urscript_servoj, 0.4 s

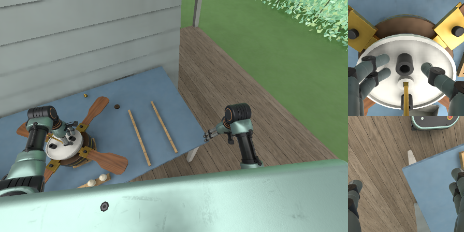R joints -9 10 119 10 -109 -85, 358 -270 246, 0 0 -100, 0 100 0, 126, tips 0 -75 146, 12 74 147, -12 74 147. L joints 14 35 69 26 -87 4, 453 538 193, -5 14 -99, -96 -27 1, 45, tips 0 31 146, 12 -32 147, -12 -30 147. Torso joints 931. Base. Camera 120 -6 916, 50 -5 -87, -10 -99 0
servoj([-0.1586, 0.1695, 2.0752, 0.1779, -1.9097, -1.4843]) # right
rq_move(0) # right
set_thumb([0.000, -0.075, 0.146]) # right
set_index([0.012, 0.074, 0.147]) # right
set_middle([-0.012, 0.074, 0.147]) # right
servoj([0.2363, 0.6157, 1.2002, 0.4519, -1.5221, 0.0656]) # left
rq_move(164) # left
set_thumb([0.000, 0.031, 0.146]) # left
set_index([0.012, -0.032, 0.147]) # left
set_middle([-0.012, -0.030, 0.147]) # left
set_torso([0.931])
set_base([0.000, 0.000, 0.0000])

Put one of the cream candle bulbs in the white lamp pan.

servoj([-0.1595, 0.1699, 2.0765, 0.1783, -1.9098, -1.4839]) # right
servoj([0.1518, 0.6861, 1.4466, 0.5317, -1.6586, -0.0935]) # left
set_thumb([0.000, 0.031, 0.145]) # left
set_index([0.012, -0.031, 0.146]) # left
set_middle([-0.012, -0.030, 0.146]) # left
set_base([0.000, 0.000, 0.0004])
